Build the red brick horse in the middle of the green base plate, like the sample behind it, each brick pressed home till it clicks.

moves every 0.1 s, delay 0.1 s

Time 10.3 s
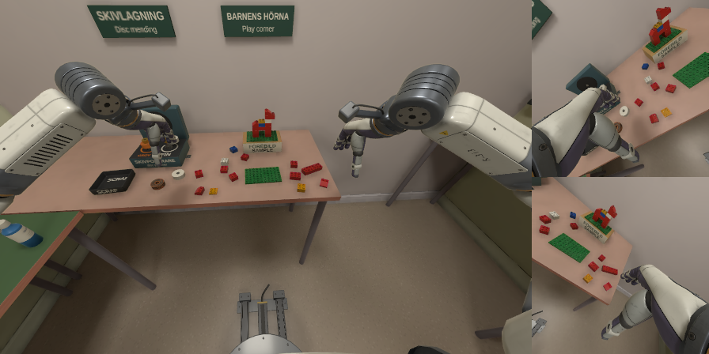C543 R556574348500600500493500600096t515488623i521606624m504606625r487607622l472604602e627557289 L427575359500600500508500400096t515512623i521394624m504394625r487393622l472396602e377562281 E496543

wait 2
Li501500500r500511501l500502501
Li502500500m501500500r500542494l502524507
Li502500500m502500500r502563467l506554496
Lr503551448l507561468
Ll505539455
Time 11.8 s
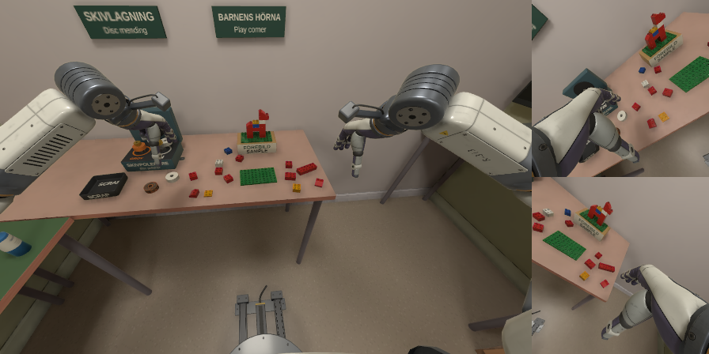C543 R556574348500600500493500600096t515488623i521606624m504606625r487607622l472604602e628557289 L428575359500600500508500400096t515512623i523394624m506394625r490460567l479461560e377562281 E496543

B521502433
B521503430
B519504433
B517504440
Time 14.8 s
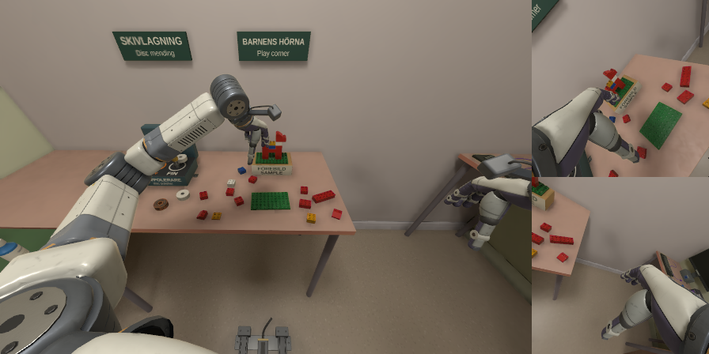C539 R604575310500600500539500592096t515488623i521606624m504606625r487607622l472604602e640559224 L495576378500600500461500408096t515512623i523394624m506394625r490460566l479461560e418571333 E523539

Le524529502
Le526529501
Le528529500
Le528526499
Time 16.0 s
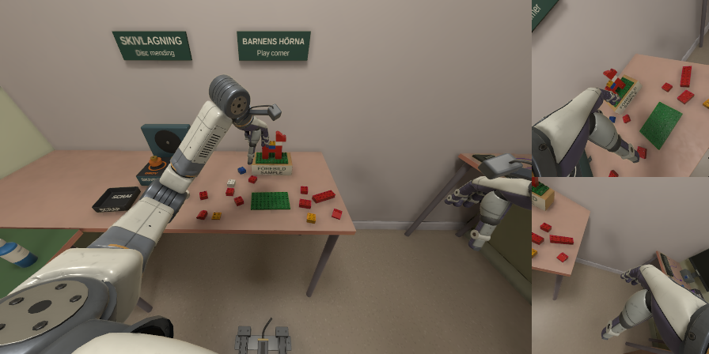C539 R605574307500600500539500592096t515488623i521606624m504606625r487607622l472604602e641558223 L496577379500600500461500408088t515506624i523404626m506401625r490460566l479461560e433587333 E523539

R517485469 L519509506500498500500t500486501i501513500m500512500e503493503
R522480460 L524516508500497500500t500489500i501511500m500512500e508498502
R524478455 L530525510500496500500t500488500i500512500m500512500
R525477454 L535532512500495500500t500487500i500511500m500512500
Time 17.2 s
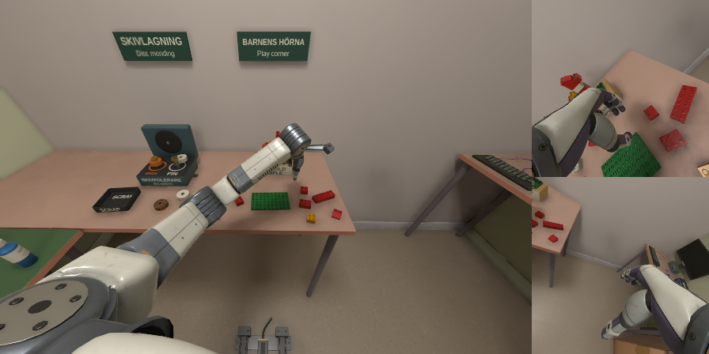C539 R624558274500600500539500592096t515488623i521606624m504606625r487607622l472604602e636552183 L534612393500600499481499402043t515483624i524425625m506424625r490460566l479461559e462594332 E523539

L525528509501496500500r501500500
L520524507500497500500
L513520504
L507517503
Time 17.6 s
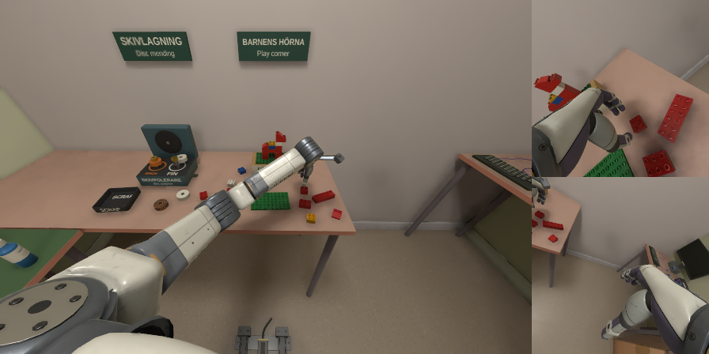C539 R624558274500600500539500592096t515488623i521606624m504606625r487607622l472604602e636552183 L543623396500600499485499401043t515482624i524423625m506424625r491460566l479461559e470595330 E523539

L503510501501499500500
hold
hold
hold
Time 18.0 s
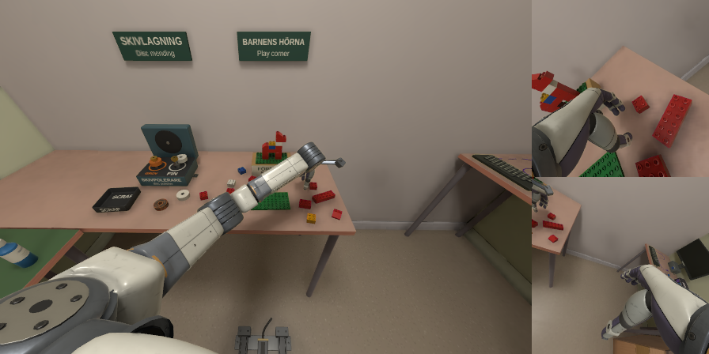C539 R624558274500600500539500592096t515488623i521606624m504606625r487607622l472604602e636552183 L543624396500600500486500401043t515482624i524423625m506424625r491460566l479461559e471596329 E523539

hold
L504495503
L509491506
L518490511
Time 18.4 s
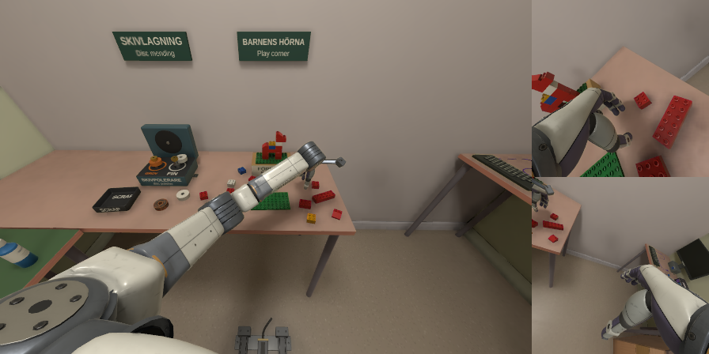C539 R624558274500600500539500592096t515488623i521606624m504606625r487607622l472604602e636552183 L546622398500600500486500401043t515482624i524423625m506424625r491460566l479461559e473594330 E523539

L525495514
L527498516
L524502514
L517506510
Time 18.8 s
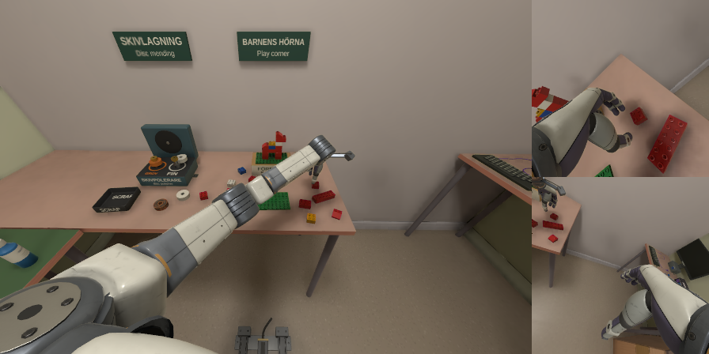C539 R624558274500600500539500592096t515488623i521606624m504606625r487607622l472604602e636552183 L554622403499600499486499401043t515482624i524423625m506424625r491460566l479461559e485586329 E523539

L510508506
L504506503
hold
hold
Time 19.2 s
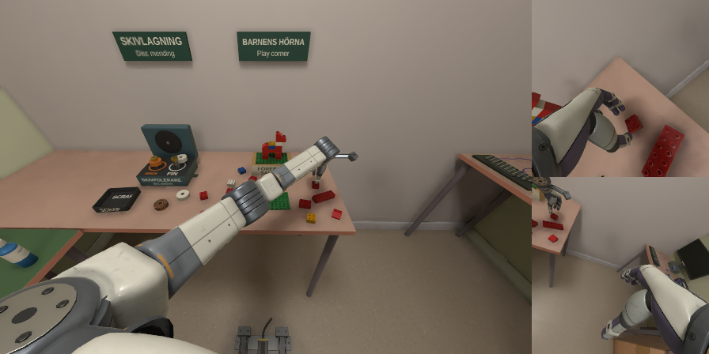C539 R624558274500600500539500592096t515488623i521606624m504606625r487607622l472604602e636552183 L557624404500600500486500401043t515482624i524423625m506424625r491460566l479461559e489584328 E523539

hold
L501509501500500499500
L503518502e501499500
R500500500 L502522502t500495500i500502500m500503499r499500499
L501518502t500496500i500504500m501505500r499500500
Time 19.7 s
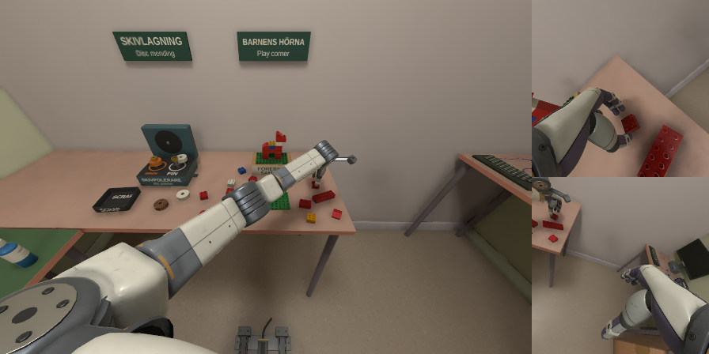C539 R624558274500600500539500592096t515488623i521606624m504606625r487607622l472604602e636552183 L558629405500600500486500401042t515482624i524424625m506425625r490460566l479461559e489583328 E523539

L500514500i500505500
L500510499t500497500i500504500m500504500
Li500504500m500505500
L500502500t500497500i500504500m500505500
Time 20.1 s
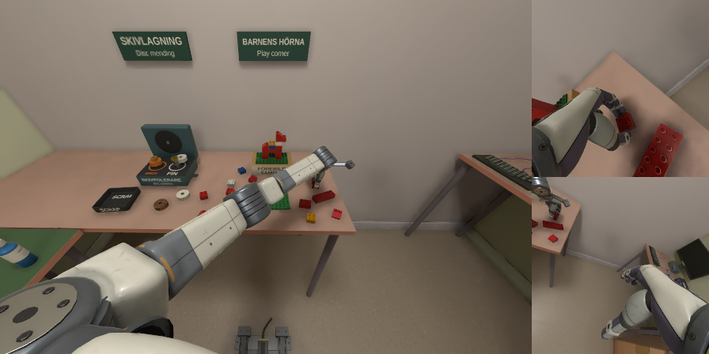C539 R624558274500600500539500592096t515488623i521606624m504606625r487607622l472604602e636552183 L558633405501600500486500401032t515477624i524429625m506431625r490460566l479461559e490585327 E523539

Lt500497500i500504500m500505500
Lt500501500i500504500m499500500
Li500504500m500499500
Lt500492498m500505498
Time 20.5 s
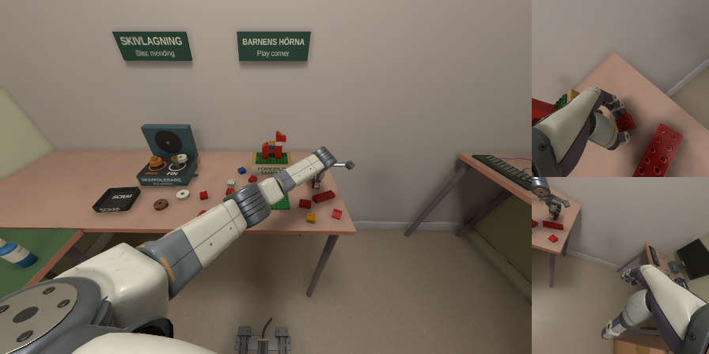C539 R624558274500600500539500592096t515488623i521606624m504606625r487607622l472604602e636552183 L558633405501600500486500401030t515478624i524434625m506432625r490460566l479461559e490585327 E523539

Lt502474493i499510497m500513495r500500497l500500498
L500497500t504460485i497517494m499519492
L498491499t505459483i497519493m499520491r500500497l501500497
L492487497t505459482i497521492m499522490r500500497
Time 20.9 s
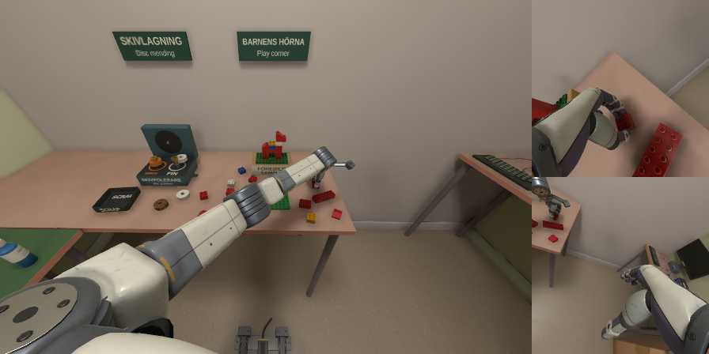C539 R624558274500600500539500592096t515488623i521606624m504606625r487607622l472604602e636552183 L557631405501600500486500401025t515474624i523434625m507434625r490460563l479461557e489585327 E523539

L482487493500499500500l501499498e472510509
L469491489500498500500r500500497l500500498
L459493485500497500500l500500498
L452496483499496500500r500499497l500500498
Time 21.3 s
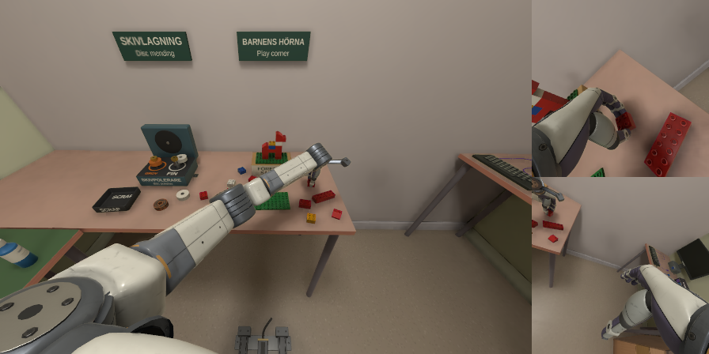C539 R624558274500600500539500592096t515488623i521606624m504606625r487607622l472604602e636552183 L545628400501600501489501401025t515474624i524434625m508434625r490460560l479460554e475591330 E523539

L447496481499496500500
L445498480499495500500r500499497l500499498
L444498479500495500500
L445498480500495500500e447511494
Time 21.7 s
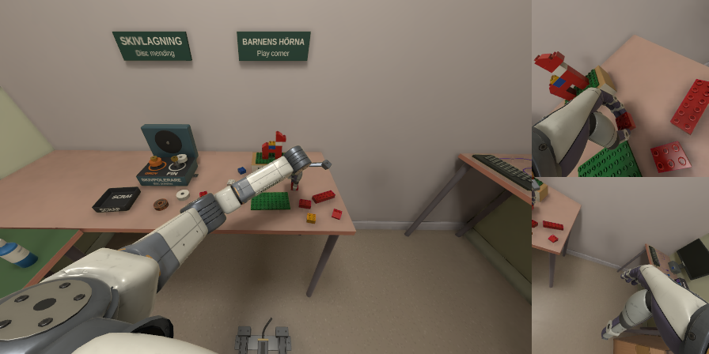C539 R624558274500600500539500592096t515488623i521606624m504606625r487607622l472604602e636552183 L524627392501600501496501400025t515474624i524434625m508434625r490459557l478459552e453599329 E523539

L447498480499496501500t506459481r500499499l500499499e449507492
L451499482499496501500e454504491
L456501484499496500500
L463503487499497500500r500498499
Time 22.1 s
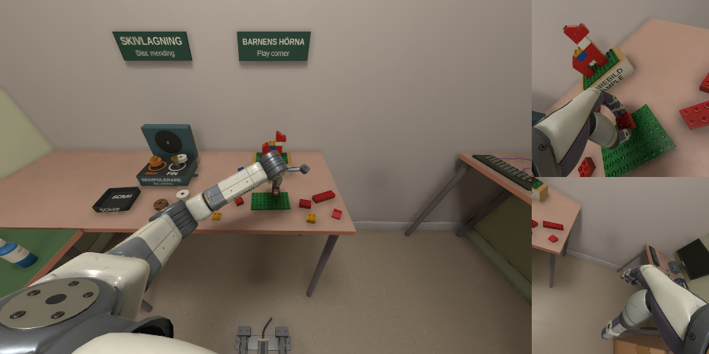C539 R624558274500600500539500592096t515488623i521606624m504606625r487607622l472604602e636552183 L505626385501600500501500400025t516474624i524434625m508434625r490458556l478458551e434602326 E523539

L470505489499498500500
L478507492
L488509495
L495507498
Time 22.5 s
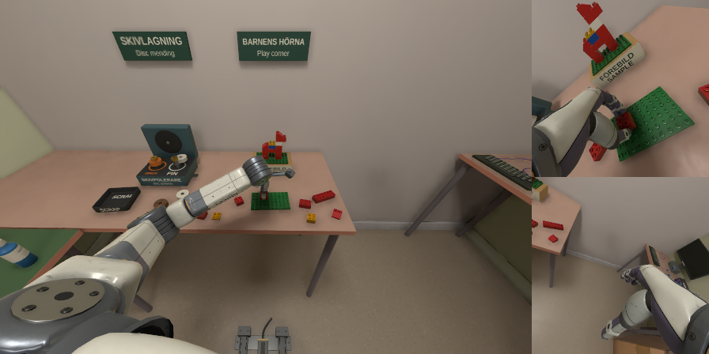C539 R624558274500600500539500592096t515488623i521606624m504606625r487607622l472604602e636552183 L498629382501600500502500400025t516474624i524434625m508434625r490457556l478458551e425603322 E523539

L499504500
hold
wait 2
L500500499
L500501498
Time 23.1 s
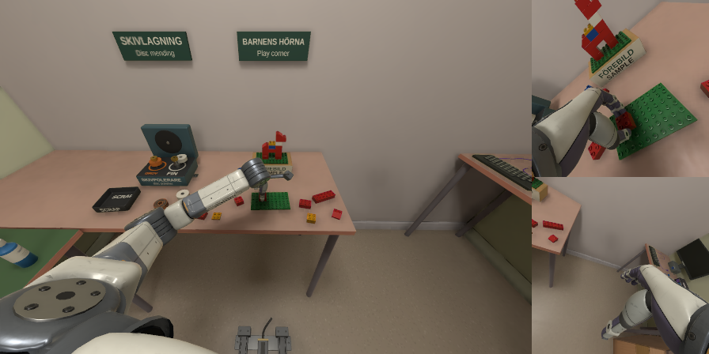C539 R624558274500600500539500592096t515488623i521606624m504606625r487607622l472604602e636552183 L497630382501600500502500400025t516474624i524434625m508434625r490457556l478458551e425603321 E523539

L499503498
L499503499
L500505499
L500505500
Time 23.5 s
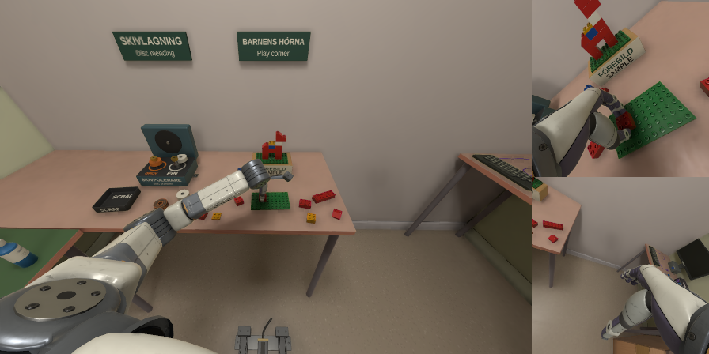C539 R624558274500600500539500592096t515488623i521606624m504606625r487607622l472604602e636552183 L497631381501600500502500400025t516474624i524434625m508434625r490457556l478458551e425604321 E523539

L500504500
L500504500
hold
hold
L500507500
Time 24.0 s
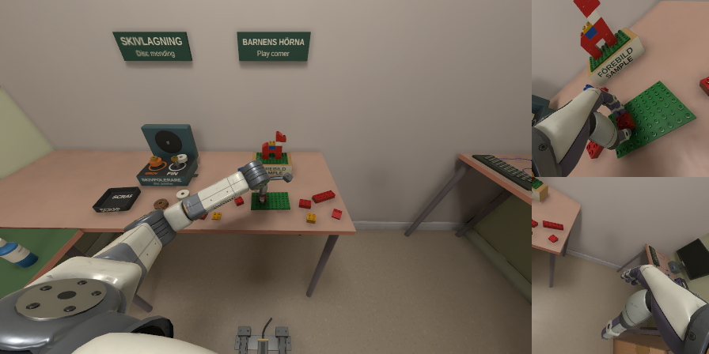C539 R624558274500600500539500592096t515488623i521606624m504606625r487607622l472604602e636552184 L497631382501600500502500400025t516474624i524434625m508434625r490457556l478458551e425604321 E523539

L500511500
L500514500
L500515500
hold
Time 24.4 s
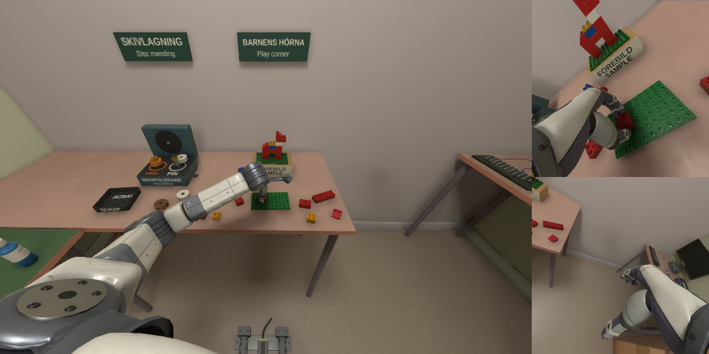C539 R624558274500600500539500592096t515488623i521606624m504606625r487607622l472604602e636552184 L497632382501600501502501400025t516474624i524434625m508435625r490457556l478458551e424605321 E523539

hold
L500514500
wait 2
L500507500t502478493i499510497m498511496
L500501500t500501500i500501500m500501500
L500500500t500502500i500498500m500498500
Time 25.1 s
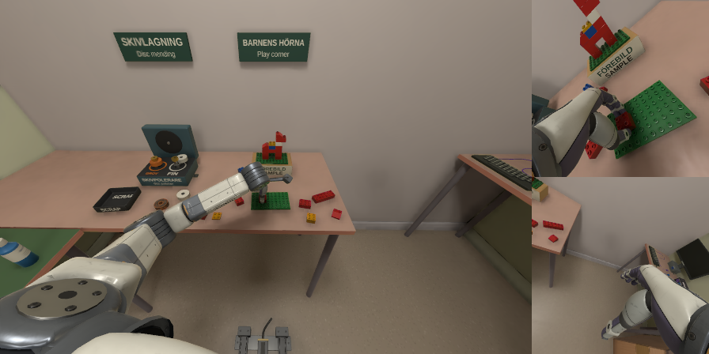C539 R624558274500600500539500592096t515488623i521606624m504606625r487607622l472604602e636552184 L497632382501600500502500400026t516476624i524434625m508434625r490457556l478458551e425604321 E523539

Lt500504500i500496500m501496500
Lt500504500i500494500m500494500r500501502l500501501
Lt500502500m499495500r500504504l500500503
Lt499500500i500498500m498498500r500501505l500501504
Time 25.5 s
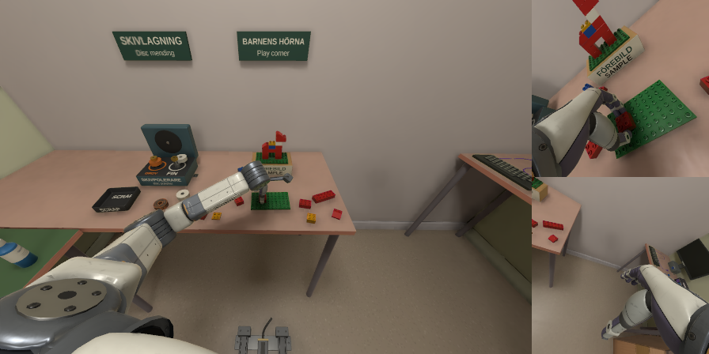C539 R624557274500600500539500592096t515488623i521606624m504606625r487607622l472604602e636552184 L497632381501600500502500400036t516480624i524429625m508429625r490457557l478459552e425604321 E523539

L500499500t500501500i500498500m499498500r500501503
L500492500t500501500r500499505l501502505
L499484500500499500500l501502503
L492479499500496500500m499499500l501501503
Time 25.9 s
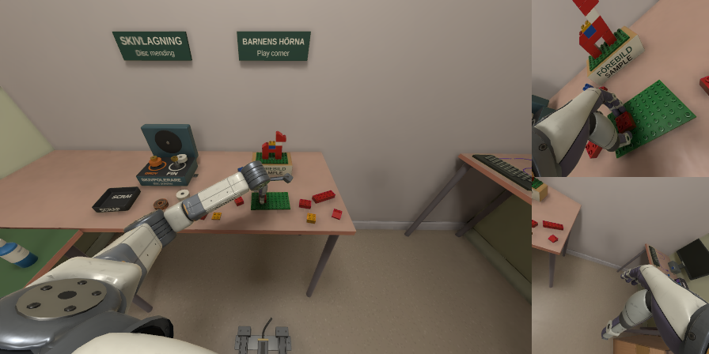C539 R624558274500600500539500592096t515488623i521606624m504606625r487607622l472604602e636552183 L497630381501600500502500400039t515481624i524427625m507427625r490459563l478460557e425604321 E523539

L485481498500492500500r500500502
L476485498500486500500l500500501e490493501
L471490497500482500500r500501501
L469493497500480501500r500501501
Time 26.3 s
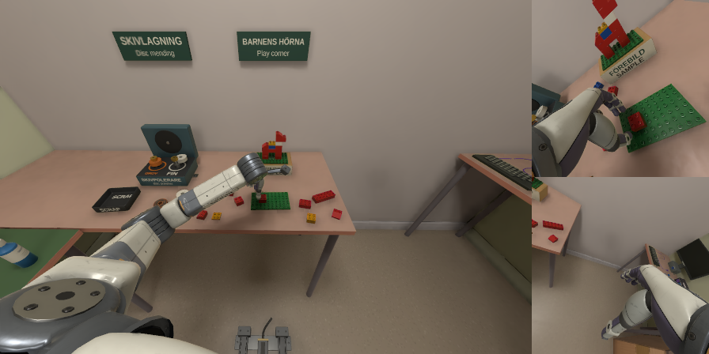C539 R624558274500600500539500592096t515488623i521606624m504606625r487607622l472604602e636552183 L489623380501600500519500402039t515481624i524426625m506426625r490459565l478461559e422601322 E523539

L469495496500480501500
L469498497500480500500t500499500
L470501497500482500500
L477506498499487500500
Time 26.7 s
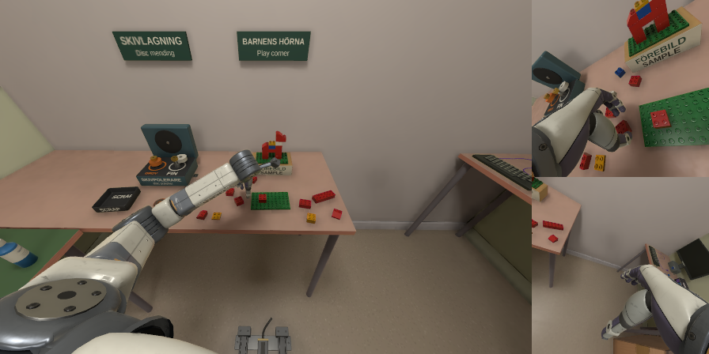C539 R624558274500600500539500592096t515488623i521606624m504606625r487607622l472604602e636552183 L478621379501600501542500409039t515480624i524426625m506426625r490460566l478461559e418601319 E523539

L486508499499493501500
L493508499
hold
hold
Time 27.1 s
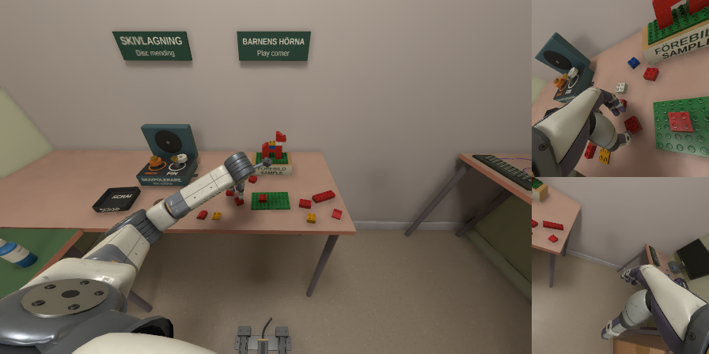C539 R624558274500600500539500592096t515488623i521606624m504606625r487607622l472604602e636552183 L473624378500600500550500413039t515480624i524426625m506426625r490460566l478461559e416602318 E523539

hold
L501508500
L502516500
L502520499
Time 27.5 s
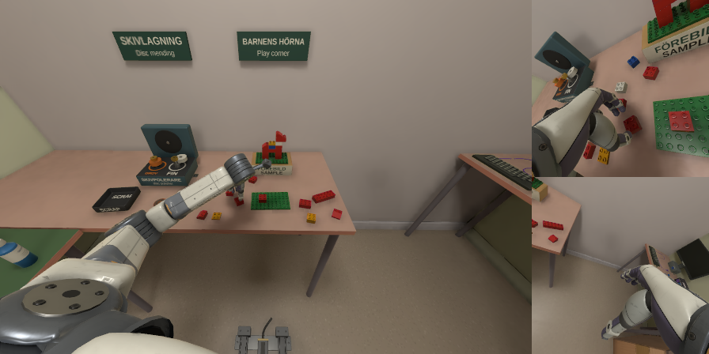C539 R624558274500600500539500592096t515488623i521606624m504606625r487607622l472604602e636552183 L473627378500600500550500413039t515480624i524426625m506426625r490460566l478461559e416603317 E523539

L501518499t500496500i500505500m500504500
L500514500
L500510500i500505500m500504500
L500505500t499497500i500505500m500504500
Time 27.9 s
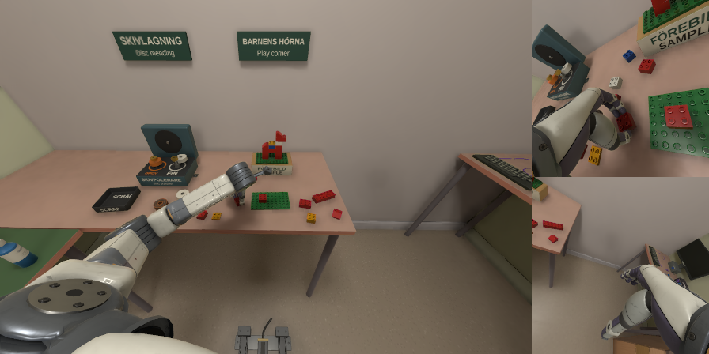C539 R624557274500600500539500592096t515488623i521606624m504606625r487607622l472604602e636552183 L473633378500600500550500413031t516476624i524431625m506430625r490460566l478461559e416605315 E523539

Lt499497500i500505500m500504500
Lt500502500i499500500m500504500
Lt501493499i499504499m500503499
Lt503475493i498511497m500509496r500500498l501499498
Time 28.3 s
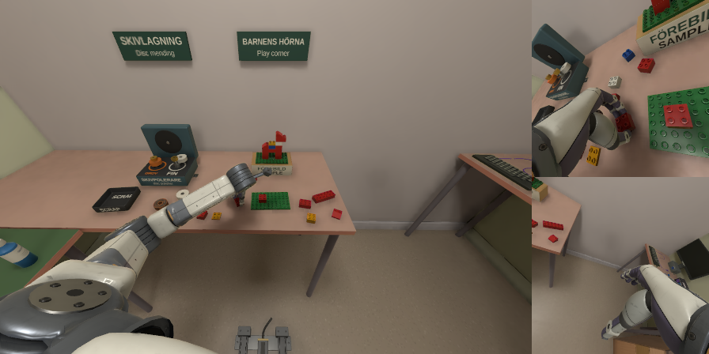C539 R624558274500600500539500592096t515488623i521606624m504606625r487607622l472604602e636552183 L473633378500600500550500413028t515476624i524434625m506433625r490460566l478461559e416605315 E523539

Lt504461485i498519494m500515493r500500497
Lt505459482i497521492m499518492l501499497
L500497500t505459481i497523491m499520491r500500497
L500492500r500500497l500500498
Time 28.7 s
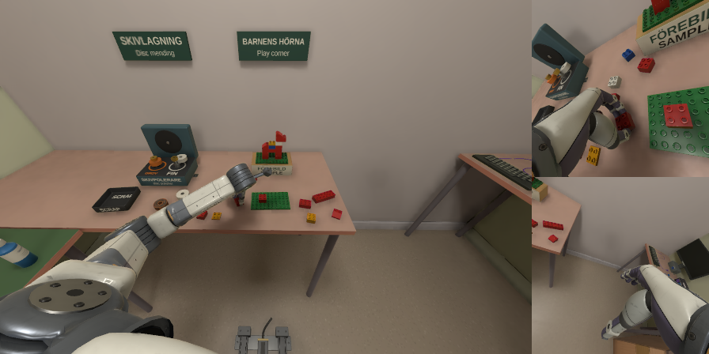C539 R624558274500600500539500592096t515488623i521606624m504606625r487607622l472604602e636552183 L473632378500600500550500413025t515473624i524434625m506433625r491460562l479460556e416605315 E523539

L505485501501502499500l500500498e501493506
L512481501501504500500r500500497l500500498
L523480502500508500500
L534482503500512500500r499500497l500499498
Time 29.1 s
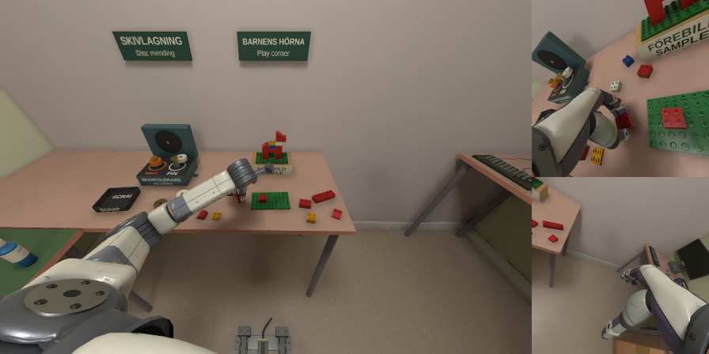C539 R624557274500600500539500592096t515488623i521606624m504606625r487607622l472604602e636552183 L477626379500600500545500411025t515473624i524434625m506433625r491460559l479460554e418603319 E523539

L543486504500515500500
L548489504500517500500
L550492504500517500500r500499499l500499498
L549495503500517500500
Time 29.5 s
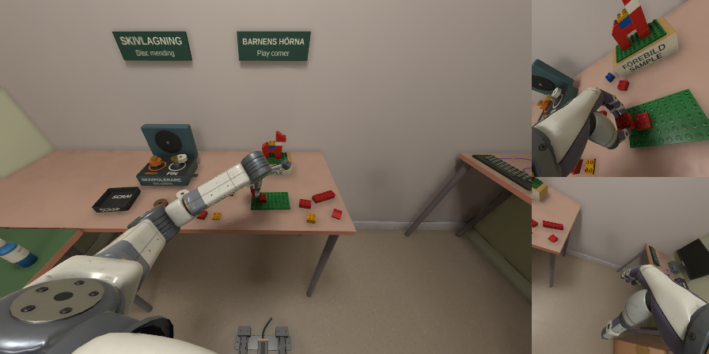C539 R624558274500600500539500592096t515488623i521606624m504606625r487607622l472604602e636552183 L495621380500600500525500403025t515473624i524434625m506433625r490460557l478459552e430602324 E523539

L545501503500515500500
L538506503500513499500r500499499e521498506
L529512502500510499500
L518516502500507499500
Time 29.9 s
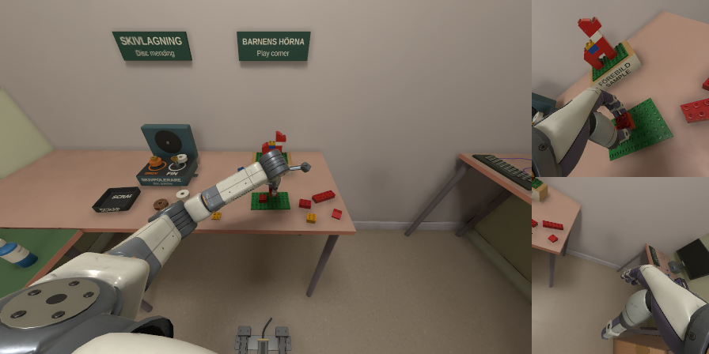C539 R624558274500600500539500592096t515488623i521606624m504606625r487607622l472604602e636552183 L512624382500600500506500400025t515473624i524434625m506433625r490458556l478458551e439602327 E523539

L510517501500505500500r500498499
L504515500
L501510500
hold
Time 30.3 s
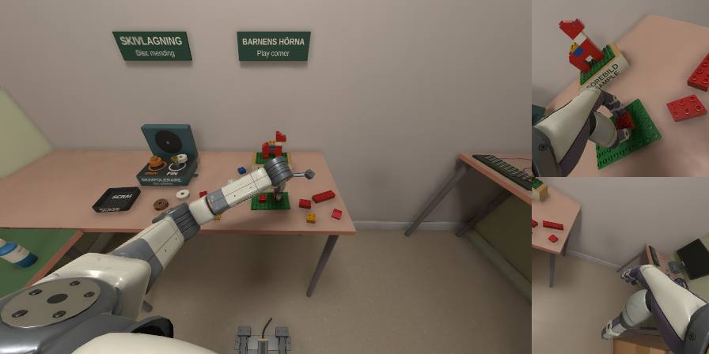C539 R624558274500600500539500592096t515488623i521606624m504606625r487607622l472604602e636552183 L514629382500600500502500400025t515473624i524434625m506433625r490457556l478458551e440604326 E523539

hold
hold
L500502499501498500500
L500504499501497500500
L500506499
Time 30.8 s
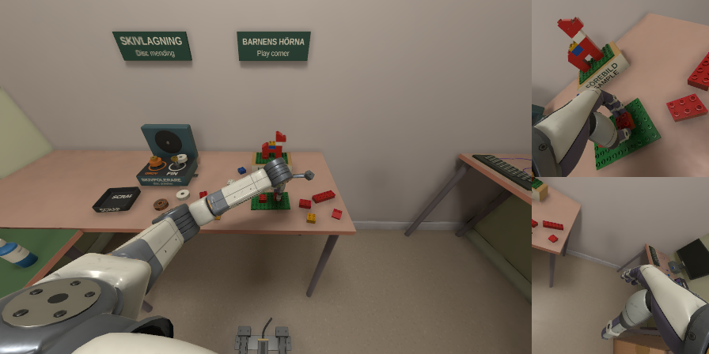C539 R624558274500600500539500592096t515488623i521606624m504606625r487607622l472604602e636552183 L514630382500600501505501400025t515473624i524434625m506433625r490457556l478458551e440604325 E523539

L500505500
L500504499
L500504499499500500500
hold
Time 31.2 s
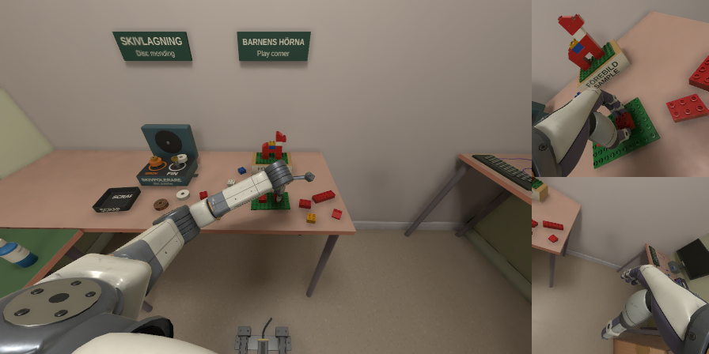C539 R624558274500600500539500592096t515488623i521606624m504606625r487607622l472604602e636552184 L514631382500600501505501400025t515473624i524434625m506433625r490457556l478458551e440605325 E523539

L500503500
hold
L500505500
L500509500
L500512500
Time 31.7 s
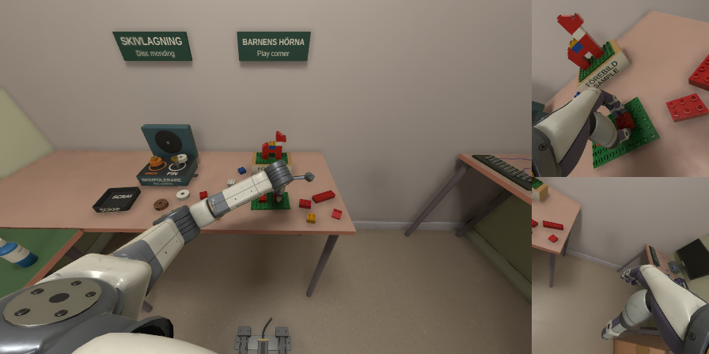C539 R624558274500600500539500592096t515488623i521606624m504606625r487607622l472604602e636552184 L514631382500600501505501400025t515473624i524434625m506433625r490457556l478458551e440605325 E523539

L500515500
L500514500
hold
hold
